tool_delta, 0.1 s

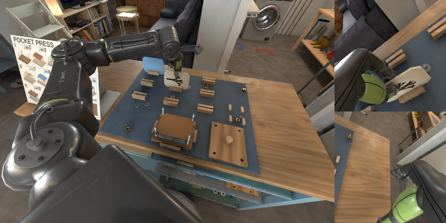R 391 187 171, 0 100 0, 61 0 79, 96, tips 15 -12 123, 21 106 124, 4 106 125, -13 107 122, -28 104 102. L 47 378 552, 0 100 0, -27 0 -96, 0, tips 15 -38 124, 24 -52 126, 6 -53 125, -10 -40 62, -21 -39 57. Base. Head 38 50. Camera 483, 0 77 64, 100 0 0

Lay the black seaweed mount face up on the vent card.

R500500500 L500500467499500500501t502487496i498506498m500505498r500500497l500499498 B500500500
